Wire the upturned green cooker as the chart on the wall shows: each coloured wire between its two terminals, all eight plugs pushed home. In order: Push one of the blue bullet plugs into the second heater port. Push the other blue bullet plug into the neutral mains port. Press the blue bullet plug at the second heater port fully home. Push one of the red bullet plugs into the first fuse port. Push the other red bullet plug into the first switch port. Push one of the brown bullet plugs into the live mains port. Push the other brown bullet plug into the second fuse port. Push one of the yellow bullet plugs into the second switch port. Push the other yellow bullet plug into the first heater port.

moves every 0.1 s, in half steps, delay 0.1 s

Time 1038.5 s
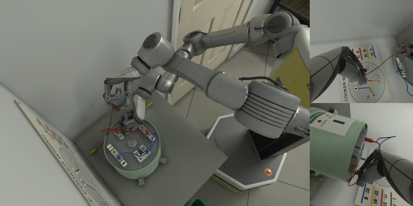C564 R461722332415538464538496407000t518542621i519562622m507548568r489547560e550717438 L468664324485559420598500481000t518461622i519438624m507452572r489455564e560608297

R503512497t505534479 Lt499497498
R503514497t505534479 Lt499497498
R503518497t505534479 Lt499497499
R503520497t505534479 Lt499496499
R503522497t505534479 Lt499496499
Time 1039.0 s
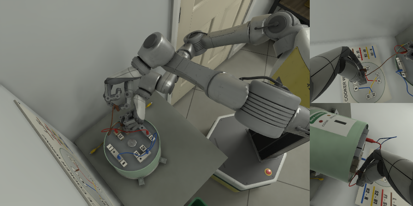C564 R461723332415537464538496407000t518542621i519562622m507548568r489547560e550717438 L468664324485559420598500481000t518461622i519438624m507452572r489455564e560609297

R501524496t505534479 Lt499496499
R501522496t505534479 Lt499496499
R501524496t505534479 Lt499497499
R501526496t505534479 Lt499497499
R499500497500500500500t505534479 Lt499497499
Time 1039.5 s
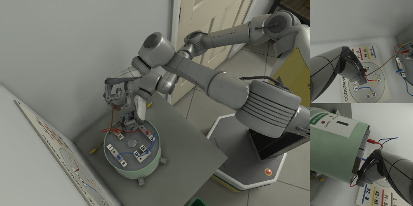C564 R462724332415537463538496408000t518542621i519561622m507548568r489547560e551718438 L468664324485558420598500481000t518461622i519438624m507452572r489455564e560609297

R499500496501500498500t505534479 Lt499497499
R499500496t505534479 Lt499496499
Rt505534479i508467476 Lt499496499
Rt505534479 Lt499496499
Rt505534479 Lt499497499
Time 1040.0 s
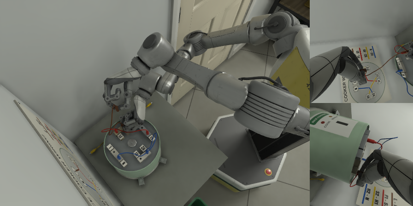C564 R462724332415538463538496408000t518542621i519562622m507548568r489547560e551717438 L468664324485559420598500481000t518461622i519438624m507452572r489455564e560609297

Rt505534479 Lt499497499
R501500496t505534479 Lt499497499
R501498496t505534479 Lt499496499
R501496496t505534479 Lt499496499
Rt505534479 Lt499496499
Rt505534479 Lt499497498
Rt505534479 Lt499497498
R503498499t505534479 Lt499497499
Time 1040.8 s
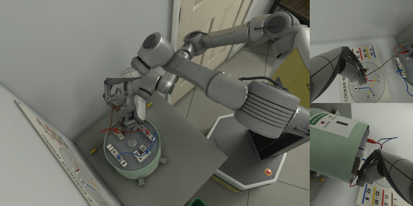C564 R462724332415538464538496408000t518542621i519562622m507548568r489547560e551717438 L467664324485559420598500481000t518461622i519438624m507452572r489455564e560608297

Rt505534479 Lt499496499
Rt505534479 Lt499496499
Rt505534479 Lt499496499
Rt505534479 Lt499497499
Rt504531482i507470479m500500501 Lt499497499
Rt501515492i503484491m500499505r500498504 Lt499497499
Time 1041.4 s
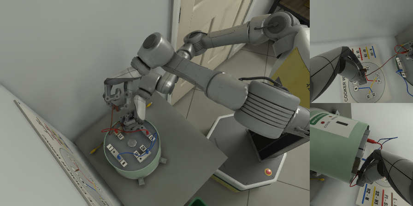C564 R462724332415538463538496408000t518542622i519562622m507548568r489547560e551717438 L467664324485559420598500481000t518461622i519438624m507452572r489455564e560608297

Rt499496499i500502499m500499509r500497507 Lt499496499
Rt498488501i498510502m500501508r500499506 Lt499496499
Rt498487501i496511501m500500507r500499506 Lt499496499
Ri497510502r500499505 Lt499497499
Rt500497500i499502500 Lt499497499
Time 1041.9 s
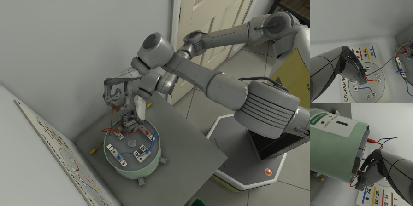C564 R461724332415538464538496408014t516530622i518572624m507547579r489544570e551717438 L467664324485559420598500481000t518461622i519438624m507452572r489455564e560608297

Lt499497499
Rt500501500 Lt499497499
Rt500501500i500499500 Lt499497499
R510490502 L500508494t499497499
R524478509 L495528485499498502500t499496499
R544474525502502501500 L483548470499496502500t499496499
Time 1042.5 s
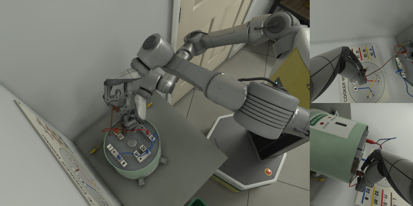C564 R464722333415538464538496407013t516530622i518572624m507547580r489543571e552718440 L467667323485558420598500482000t518461622i519438624m507452572r489455564e559610296

R563476544 L471566458499494504500t499497499
R570494559502504501500 L465578449499494504500t499497498e472562494
R565520566 L466580447497494503500t499496498i501504498e474566495
R559540566502504501500 L472582449497494503500t499495498i501505497m500500499e475572493
R555554565504504501500 L478590454499494504500t498495498i501506497m500500498r500500499e476574496
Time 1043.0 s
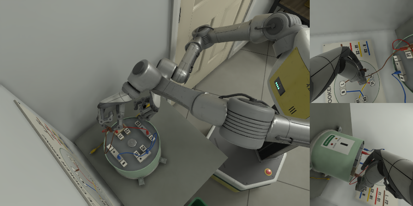C564 R480724350414538467535498406013t516530622i518572624m507547580r489543571e567723455 L458688310489556418599502488000t518461622i519439624m507452572r489455564e552626294

R549552558 L486596463498494506500t499494498m500499497r500499498
R542544549502502501500 L492598474498496506500t499493498i501507497r500499497e478592496
R534532536 L497592484499496504500t499492498m500499498e482596496
R525518524502502501500 L502580490499496504500t499492498e488590498
R517508512 L503560492499496504500t498494498i501506497e494576500
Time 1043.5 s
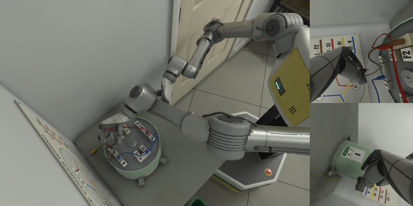C564 R491735362413538470533500405013t516530622i518572624m507547580r489543571e582725465 L455715304492555417600506494000t518460622i519439624m507451568r489454561e548648293

L503540497t498496498i501504498
R502498501 L503522499t499497499i501503499m500501502r500500501
Lt499497499r500501502
Lm500501503
L505498498r500501502
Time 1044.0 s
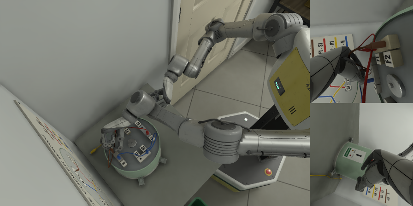C564 R491735363413538470533500405013t516530622i518572624m507547580r489543571e582726466 L455719304492554416600506495000t518461622i519439624m507452571r489455563e547654293

hold
hold
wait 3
R502498501
hold
R503498499
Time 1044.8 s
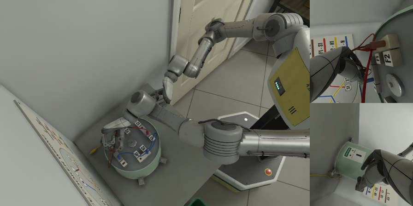C564 R491735363413538470533500405013t516530622i518572624m507547580r489543571e582726466 L455719304492554416600506495000t518461622i519439624m507452571r489455564e547654293

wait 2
L510500497
L513502498
L511504500502498501500
L508506503
L497506508500500500500
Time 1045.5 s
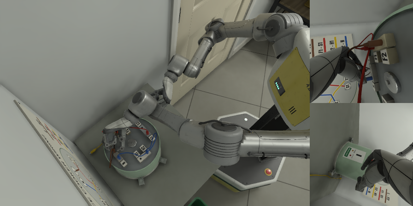C564 R491735363413538470533500405013t516530622i518572624m507547580r489543571e582726466 L457720304492555417600507495000t518461622i519439624m507452571r489455564e547654292

L487502508
L483498507
L483498507
L486498503
L493496502
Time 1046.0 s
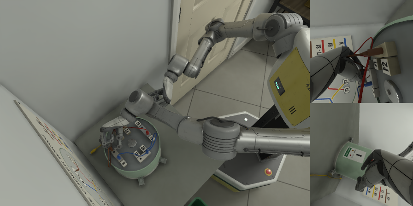C564 R491735363413538470533500405013t516530622i518572624m507547580r489543571e582726466 L452721306493555417600506495000t518461622i519439624m507452571r489455564e548659298

L504496495
L514496490
L519496488
L519496490
L513498494
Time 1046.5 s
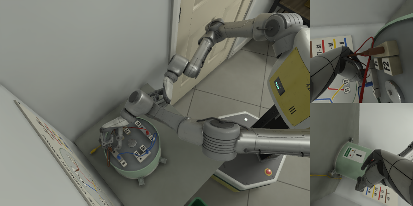C564 R491735363413538470533500405013t516530622i518572624m507547580r489543571e582726466 L454721305492555417600507495000t518461622i519439624m507452571r489455564e547656294

L506498496
hold
L503498497
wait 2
L499498504
L493498508
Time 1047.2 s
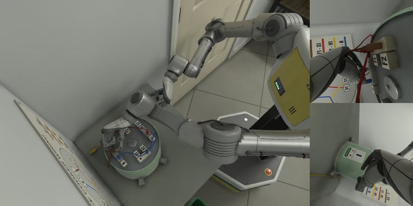C564 R491735363413538470533500405013t516530622i518572624m507547580r489543571e582726466 L454721304492555417600506495000t518461622i519439624m507452571r489455564e547657294

L488498510
L484498509
L486498510
L489496507
L495496502
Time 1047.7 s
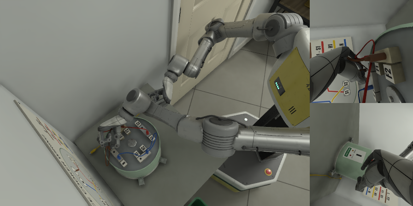C564 R491735363413538470533500405013t516530622i518572624m507547580r489543571e582726466 L450721307493555417600506495000t518461622i519439624m507452571r489455564e548661300

L503498497
L514498490e498490493
L523496485
L526496482t500496499i500504498m500500501
L524498485
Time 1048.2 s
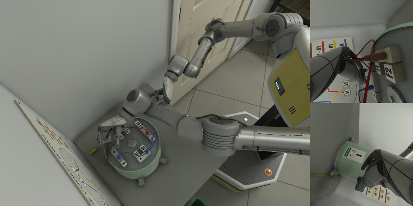C564 R491735363413538470533500405013t516530622i518572624m507547580r489543571e582726466 L452721306492555417600507495000t518461622i519439624m507452571r489455564e547657296

L516498491
L508498495
L505498498
hold
hold
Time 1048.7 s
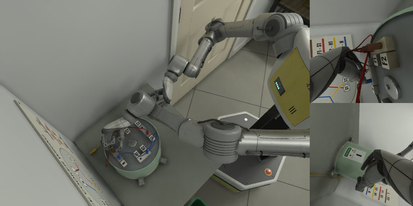C564 R491735363413538470533500405013t516530622i518572624m507547580r489543571e582726466 L455721304492555417600506495000t518461622i519439624m507452572r489455564e547656293

L503500497t500495499i501505498
L503502497502500501500t500494498i501506497m500500498r500499499
L503504499m500499497r500499498
L503502499t500494498i501507497
L503502499m500499498r500499498
L503504497
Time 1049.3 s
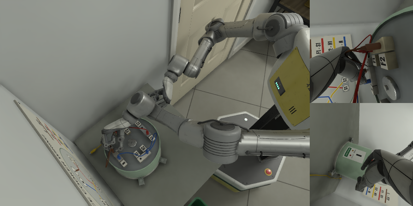C564 R491735363413538470533500405013t516530622i518572624m507547580r489543571e582726466 L455722304492555417600507495000t518461622i519439624m507451569r489454562e547656293

L503504497t500493498m500500499
L503504497t501491497i502508496r500500499
Lt501490496i502509495
L503504497t501489496i502511495
Lt501487495i502512494
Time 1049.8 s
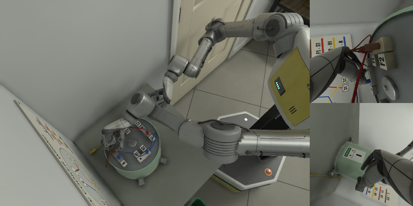C564 R491735363413538470533500405013t516530622i518572624m507547580r489543571e582726466 L455722304492555417600507495000t518461622i520440623m507451568r489453560e547657293

Lt501486495i502512494
Lt501486495
Lt502486495
L503500497t501486494
L503496497t501486494
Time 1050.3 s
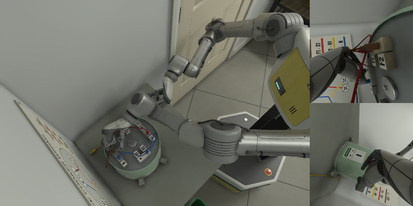C564 R491735363413538470533500405013t516530622i518572624m507547580r489543571e582726466 L455722304492555417600507495000t518460622i519440623m507451568r489453560e547657293

L503494499t501486494
L503492499t501488495i502510495m500500499
L504492501499500502500t501492497i501506497
Lt501493498i501505498
hold
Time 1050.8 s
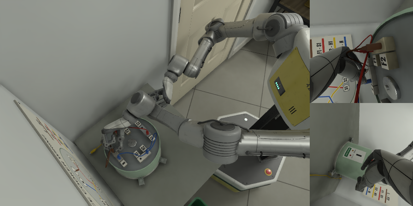C564 R491735363413538470533500405013t516530622i518572624m507547580r489543571e582726466 L455721305492555417600507495000t518460622i519440623m507451567r489453560e547656293

L503502499
L503504499
L503504499
L503504497
L503506497
